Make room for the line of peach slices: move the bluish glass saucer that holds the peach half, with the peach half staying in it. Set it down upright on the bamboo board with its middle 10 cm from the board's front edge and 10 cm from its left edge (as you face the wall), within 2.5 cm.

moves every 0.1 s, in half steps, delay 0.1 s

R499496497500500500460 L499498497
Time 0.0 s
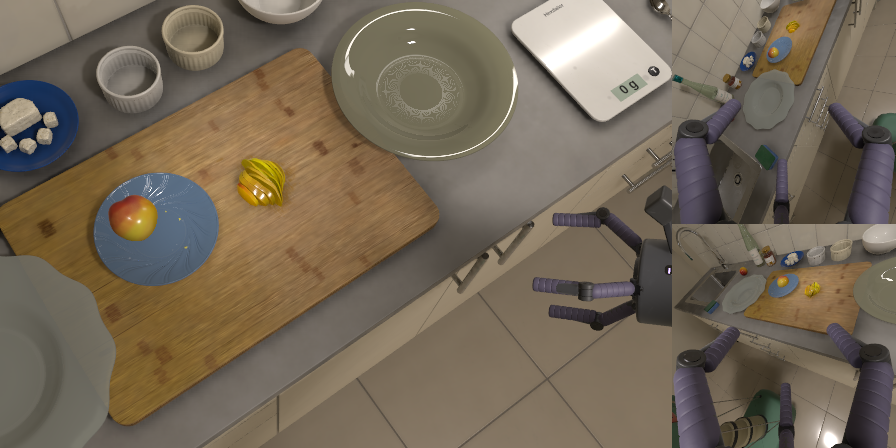C566 R566678315414545523520488597102e614585242 L443655214506559581598512484102e482563113

R484502501503500499460
R461512507505498498460
R430524514507498499500
R407534520510498498460
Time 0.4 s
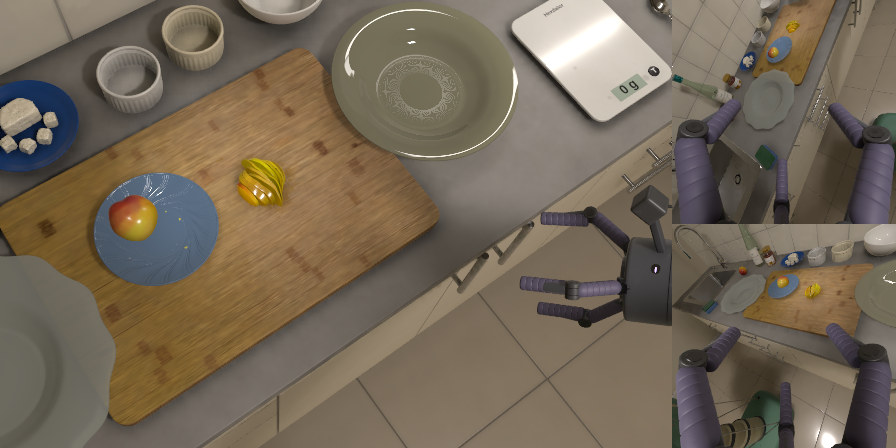C566 R562679316414545523519486597096e613586243 L443655214506559580598512484102e482563113

R392540523513498497460
R387542523514498498460 L500496496
R387544523515498497463
R389544524514498498500
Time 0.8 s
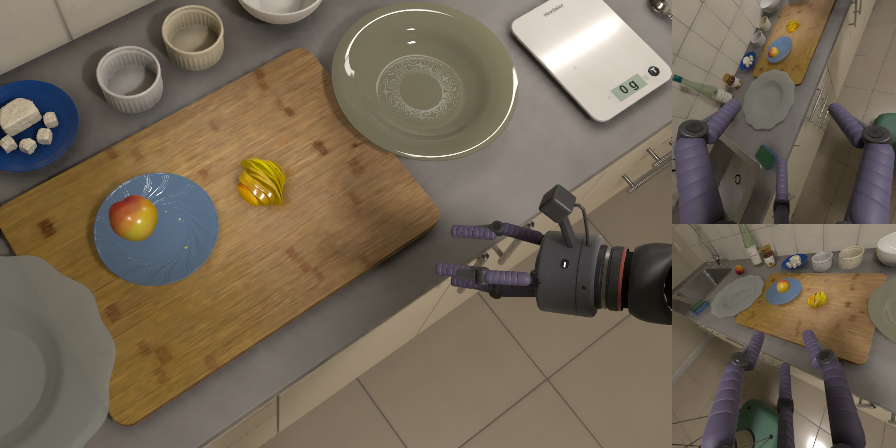C566 R543687321414544525517479596043e607591250 L443655214506559580598512484102e482563113

R391544525515498497500
R391546525514498498500
R389548524514498498500
R389550524514498498500
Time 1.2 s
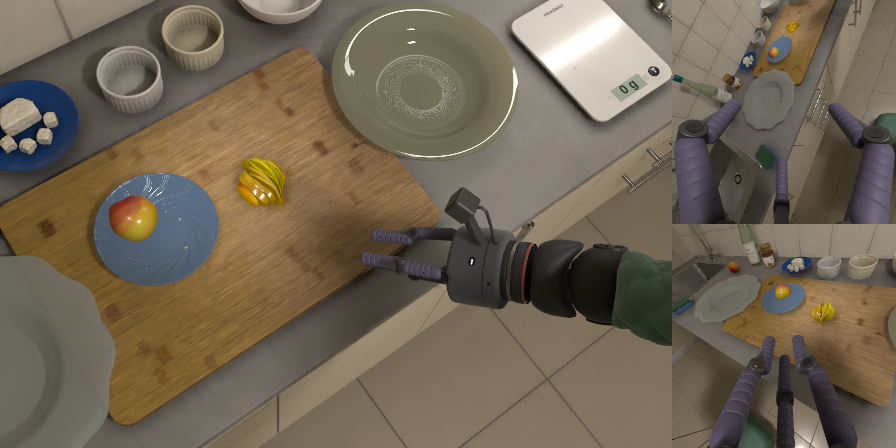C566 R523696325414543527515471594024e597599258 L443655214506559580598512484102e482563113

R391550525515498497500
R392552526515498497500
R393554524513498497500
R394556522513498497500
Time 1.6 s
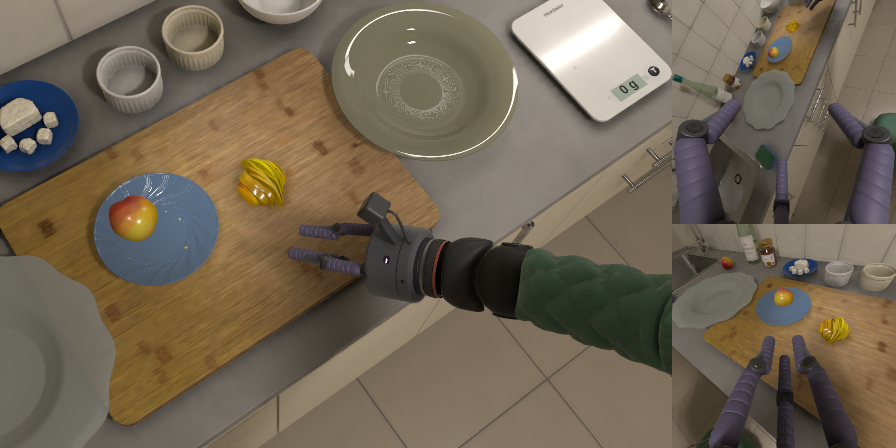C566 R503706330414542528512462592024e585610265 L443655214506559580598512484102e482563113

R406552521513498497500 L501498498
R421546518513498497500
R443534514510500498500
R464520509
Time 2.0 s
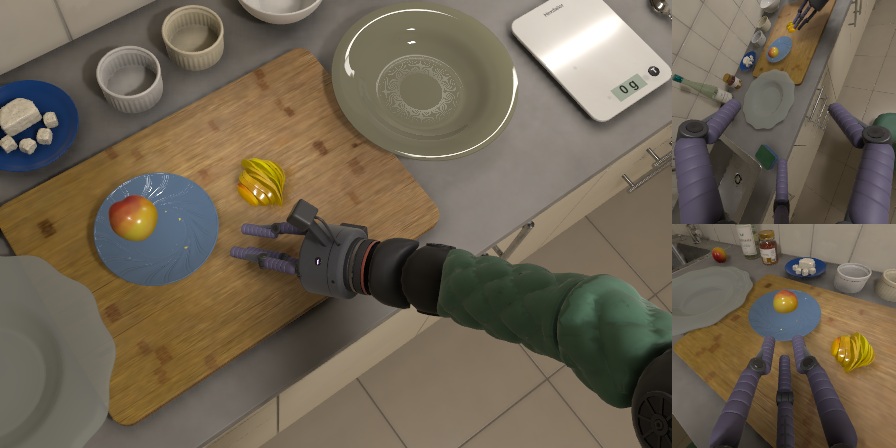C566 R486716334414542529509456589024e572622269 L443655214506559580598512484102e482563113

R485508503
R496500500502500501500
hold
hold
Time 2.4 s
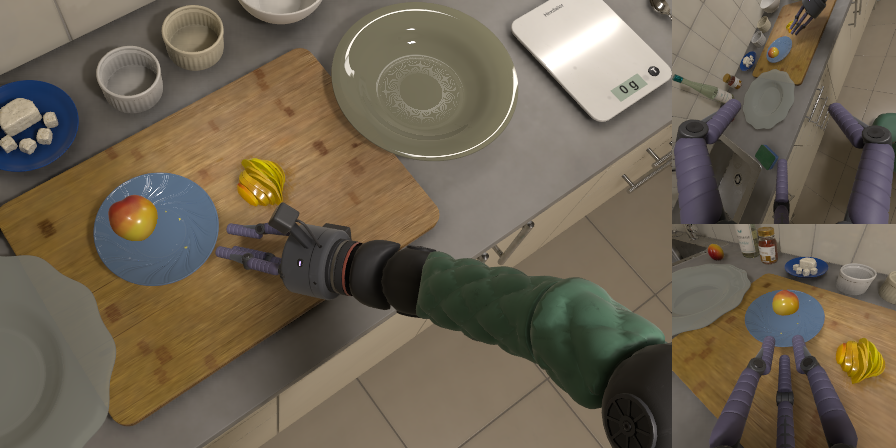C566 R483718335414541530510454589024e569627269 L443655214506559581598512484102e482563113

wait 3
R501492498
hold
hold
R502496496
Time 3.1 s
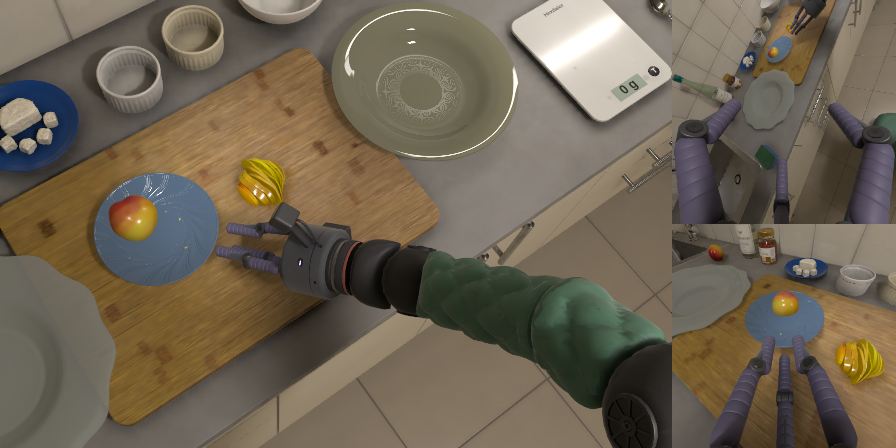C566 R483718335414541531510454588024e569626269 L443655214506559580598512484102e482563113

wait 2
R496510500
R488524501
R482536504
R479536505
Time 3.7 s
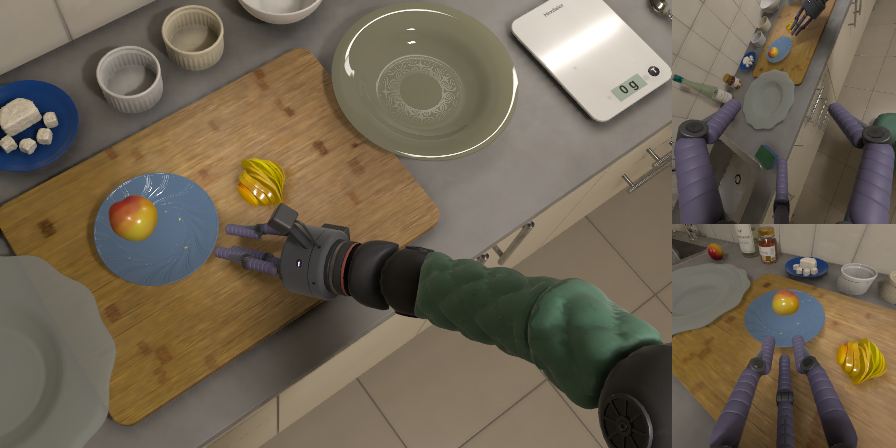C566 R482720335414541530510454588024e568628270 L443655214506559581598512484102e482563113

R481530506502502501500
R482524504
R480514503
R477506506500500500500
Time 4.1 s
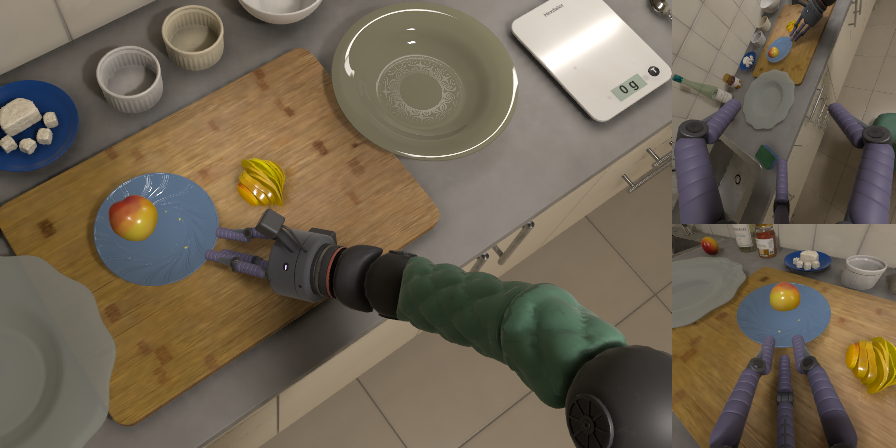C566 R479726337414540531510454588024e565635271 L443655214506559580598512484102e482563113

R474500507
R476500508
hold
R493498501
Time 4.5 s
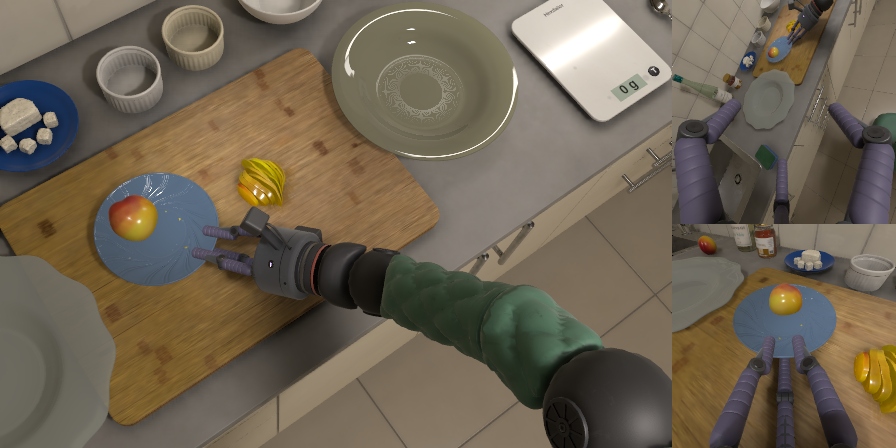C566 R474727338414540531510454588024e562638271 L443655214506559580598512484102e482563113

hold
R498498499500500500476
hold
hold
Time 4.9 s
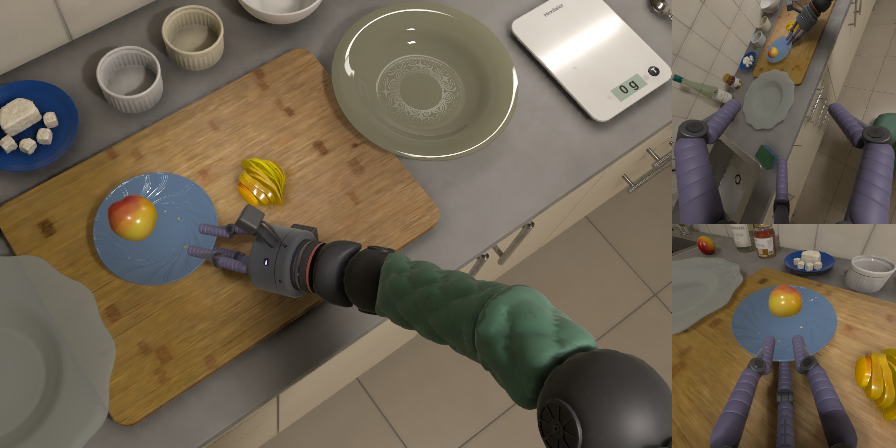C566 R473727338414541531510454588024e561639271 L443655214506559581598512484102e482563113

hold
hold
hold
R501490498
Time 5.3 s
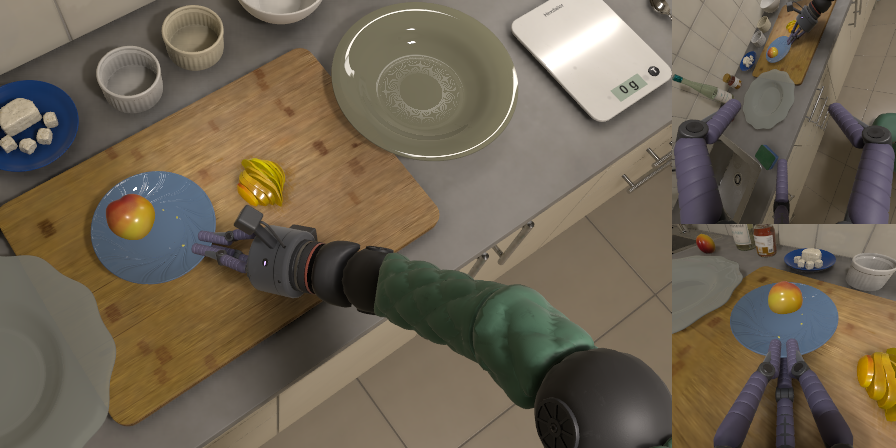C566 R473728338414541531510455589008e561639271 L443656214506559580598512484102e482563113

R501482498503500504500
R501474498
R501472498502500505500
R502476496502500505500
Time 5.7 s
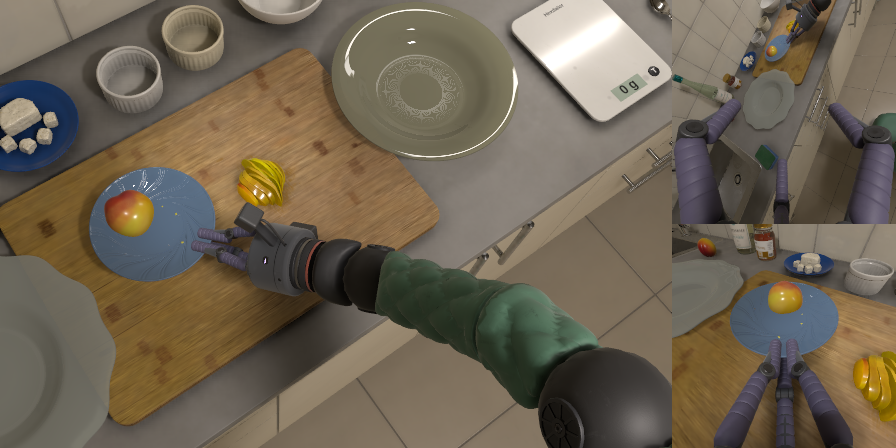C566 R473725339414540531510454588008e561637271 L443655214506559580598512484102e482563113

hold
hold
R503494499501500503500
hold
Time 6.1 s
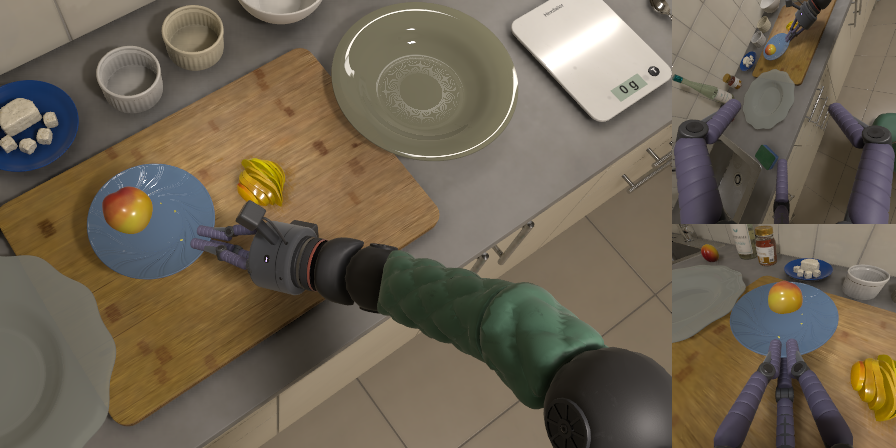C566 R473724338413539531511454588008e562636271 L443655214506559580598512484102e482563113

hold
R504494479
R507492461500500500500
R511490438
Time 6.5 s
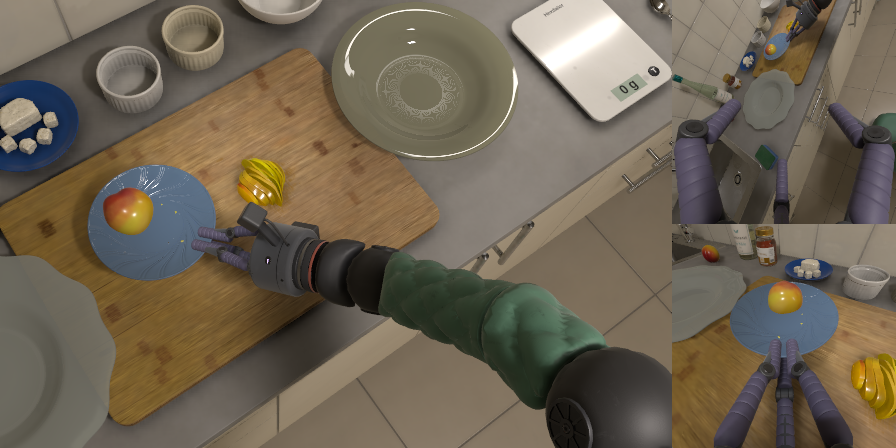C566 R473724337413539531511454588008e562636270 L443655214506559580598512484102e482563113

R514488424498500499500
R516494407498500499500
R517500401499500497500
R517508410499498497500
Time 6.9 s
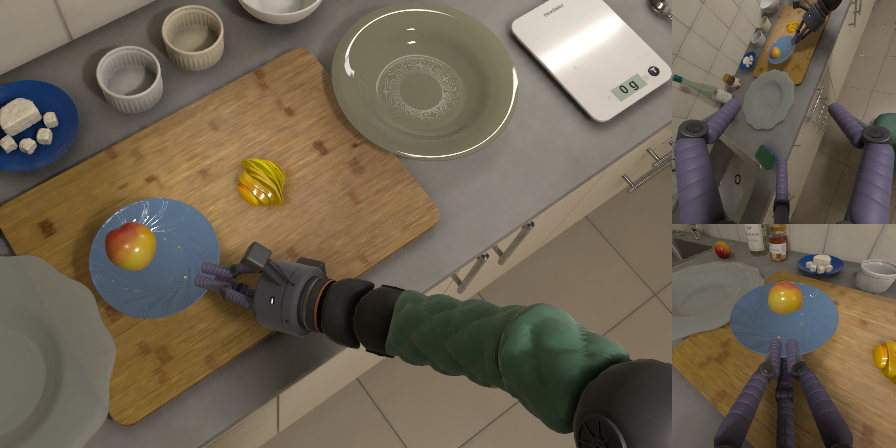C566 R476723323414540532511454588008e564628267 L443655214506559580598512484102e482563113

R513512426
R510516449498498499500
R506520467
R503516486
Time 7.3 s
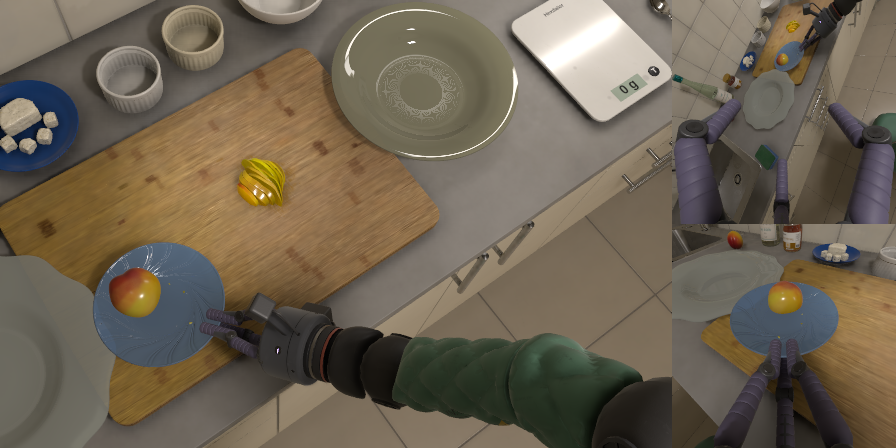C566 R478726311415542531509455589008e566625263 L443655214506559580598512484102e482563113

R501512494
R503504499
hold
hold
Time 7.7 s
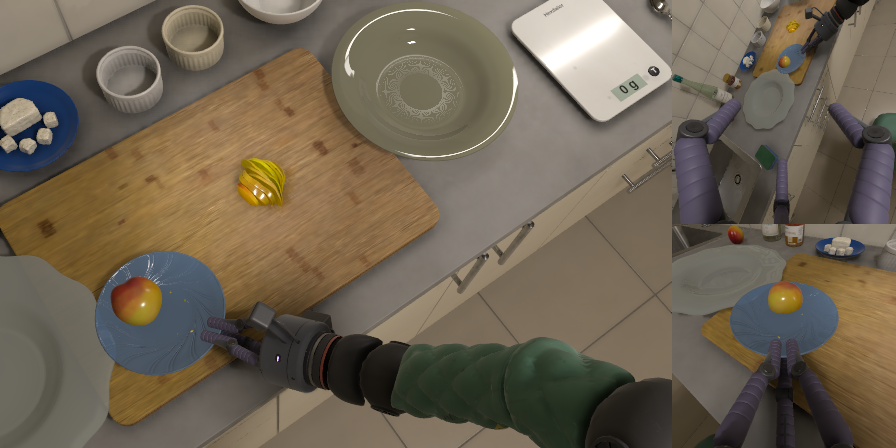C566 R478728310415542530509455589008e565627263 L443655214506559580598512484102e482563113

R501496498
hold
R501496498500500500513
hold
R501496498
hold
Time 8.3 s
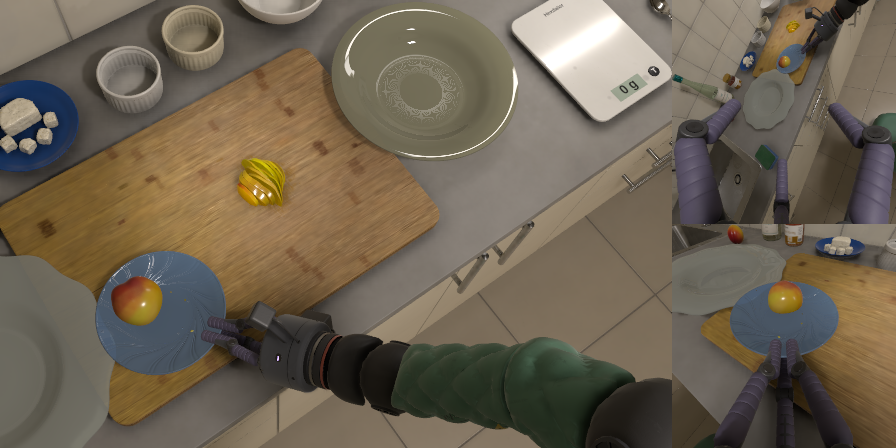C566 R478728310415543530509455589008e565627263 L443655214506559581598512484102e482563113

hold
hold
R504498497
R513492493
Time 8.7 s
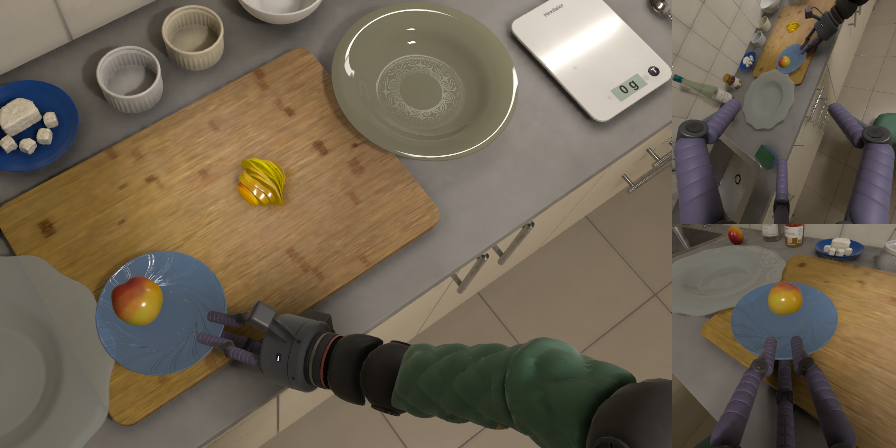C566 R478728310415542530509455589020e565627263 L443655214506559581598512484102e482563113

R527482487
R545466483
R556452479
R562438476
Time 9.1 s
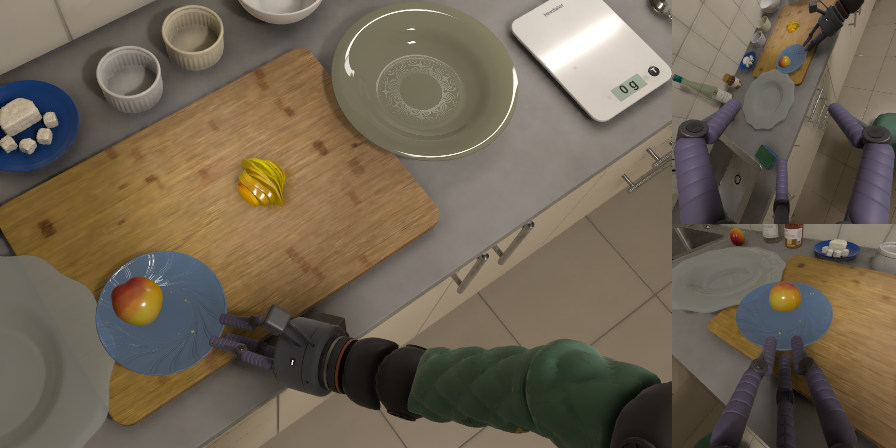C566 R484725308415542530509455589021e568624262 L443655214506559581598512484102e482563113

R565428475500500500540
R562422476500500500540
R555422476500500500540
R546430481500500500540
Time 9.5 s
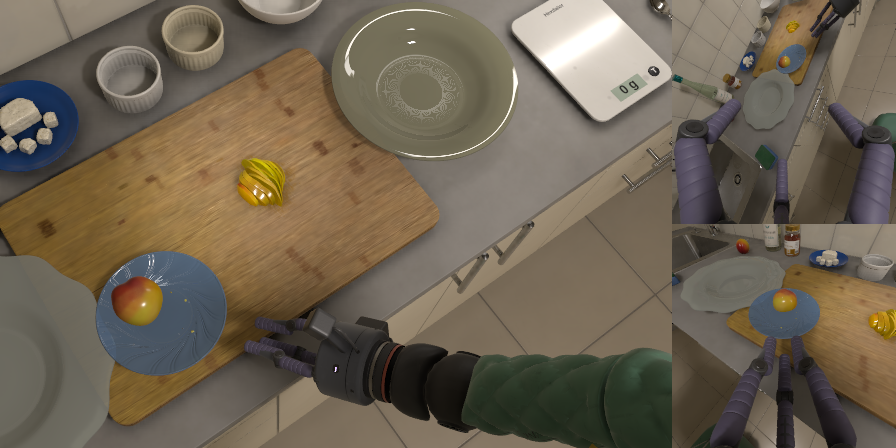C566 R495713304415542531510455589025e577612258 L443655214506559581598512484102e482563113

R534442486500500500540
R521462490500498500540
R509480496500498500537
hold
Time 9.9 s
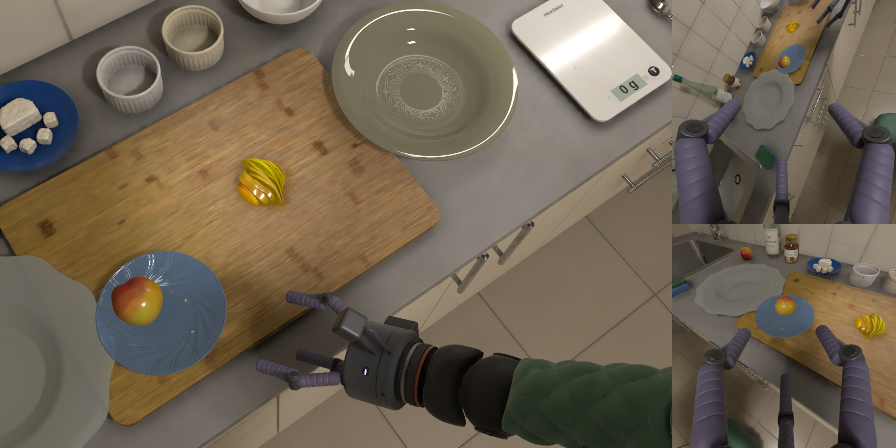C566 R501704302415543531510455589091e583602253 L443655214506559581598512484102e482563113

hold
hold
hold
hold
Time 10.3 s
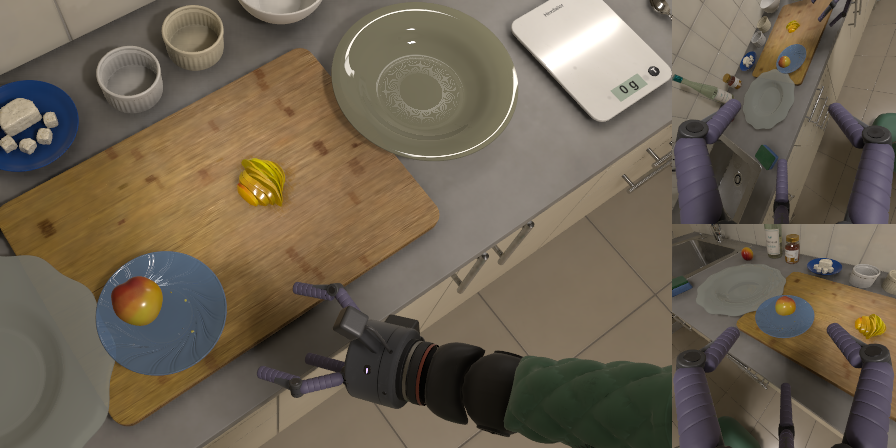C566 R501703302415543530509455589102e584601252 L443655214506559580598512484102e482563113

hold
R501498498
hold
hold
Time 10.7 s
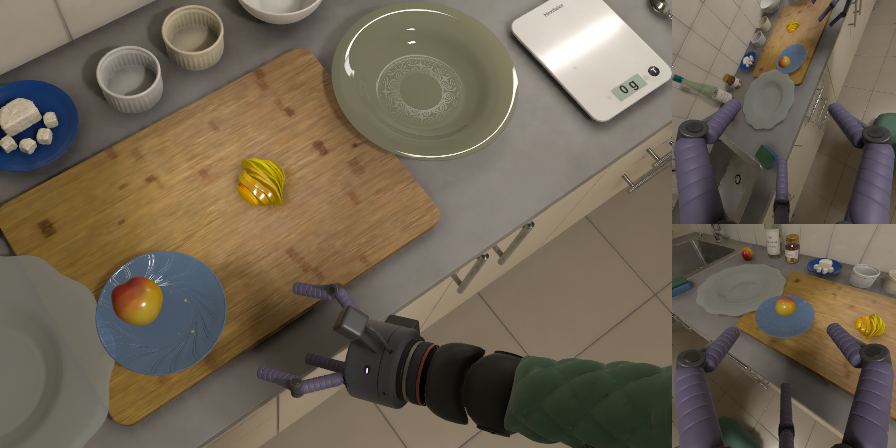C566 R501704302415543530509455589102e584601252 L443655214506559580598512484102e482563113

done
